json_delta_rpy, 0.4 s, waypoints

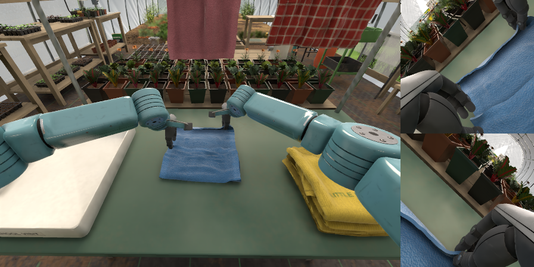R 764 -104 26, 11 1 -99, 99 0 11, 0, tips 15 36 125, 21 50 125, 4 48 124. L 636 98 53, -1 0 -100, -100 0 1, 24, tips 15 -27 124, 21 -67 125, 4 -67 125. Base. Head 0 40. Camera 206 0 450, 77 0 -64, 0 -100 0

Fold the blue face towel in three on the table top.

{"right": {"position": {"x": 0.0, "y": 0.0, "z": -0.1}, "thumb": {"thumb_x": 4.1, "thumb_y": 35.1, "thumb_z": -16.9}, "index": {"index_x": -2.7, "index_y": -23.1, "index_z": -12.3}, "middle": {"middle_x": 1.5, "middle_y": -7.7, "middle_z": -5.2}}, "left": {"position": {"x": 9.1, "y": 1.1, "z": -2.1}, "rotation": {"roll": -0.5, "pitch": -1.0, "yaw": 0.0}, "thumb": {"thumb_x": -0.1, "thumb_y": -0.1, "thumb_z": 0.0}, "index": {"index_x": 0.2, "index_y": -0.6, "index_z": 0.2}, "middle": {"middle_x": 0.0, "middle_y": -0.4, "middle_z": -0.4}}}
